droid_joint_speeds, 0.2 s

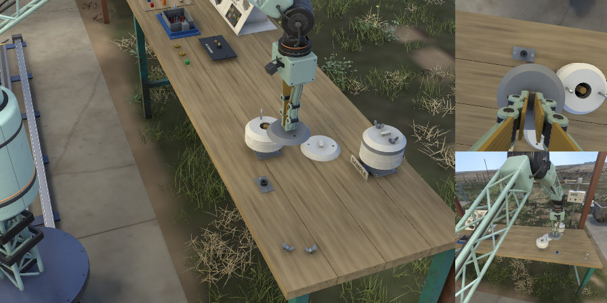R joints 61 50 76 0 53 -23, 477 -824 194, 0 -1 -100, 62 79 -1, 11. Torso joints 170. Base. Camera -789 -1374 1201, 66 40 -63, 52 -85 1

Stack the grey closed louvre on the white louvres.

[-0.20, -0.16, 0.34, 0.02, -0.19, 0.20, 1.00, 0.000, 0.000, 0.000, 0.00]
